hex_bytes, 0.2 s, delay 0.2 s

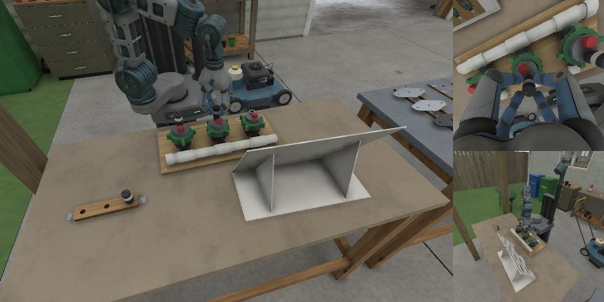R -40 492 693, 0 100 1, -60 0 80, 36, tips 0 -27 157, 27 0 157, 0 27 158, -27 0 157. Base. Camera 647, -1 72 70, 100 1 0

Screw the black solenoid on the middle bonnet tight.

800800800800800800E4B80088E80D77280080D8007687FF88F8007FF800800800
